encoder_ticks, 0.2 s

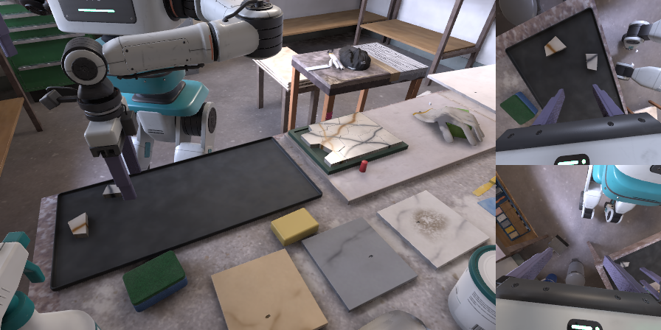R joints 132 49 -97 120 -54 98 -108, 321 -188 292, 0 0 -100, 0 100 0, 128. L joints 88 42 -90 101 -91 90 -11, 463 192 80, -2 0 -100, -93 -35 1, 71. Torso joints 304. Camera 870 540 508, -75 -17 -64, -21 98 -2
3550,2609,946,3414,1435,3165,815,128,3048,2531,1025,3195,1011,3068,1924,71,304

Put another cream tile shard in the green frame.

3550,2610,946,3414,1436,3164,815,128,3036,2407,1025,3051,993,3051,1887,71,304
